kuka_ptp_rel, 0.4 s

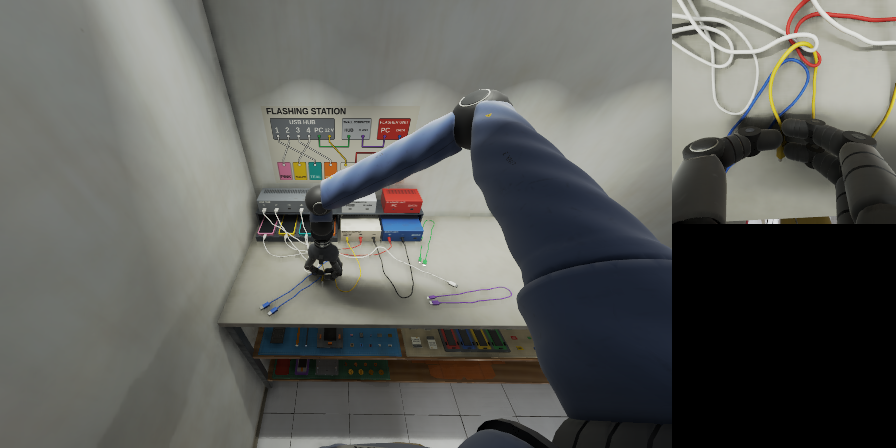R joints 101 21 -125 107 -58 1 -80, 691 -54 23, -1 0 -100, -29 -96 0, 0, tips 0 -14 158, 15 7 160, -15 11 160. Torso joints 748. Base. Camera 142 -17 753, 75 -11 -65, -15 -99 0

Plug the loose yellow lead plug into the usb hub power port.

PTP_REL {A1 2.77, A2 2.44, A3 3.87, A4 0.28, A5 -4.55, A6 3.48, A7 22.26}
SET_thumb({thumb_x 0.0, thumb_y 2.8, thumb_z -1.0})
SET_index({index_x 0.0, index_y -2.1, index_z -0.3})
SET_middle({middle_x 0.0, middle_y -2.2, middle_z -0.3})
SET_torso({t1 1.9})
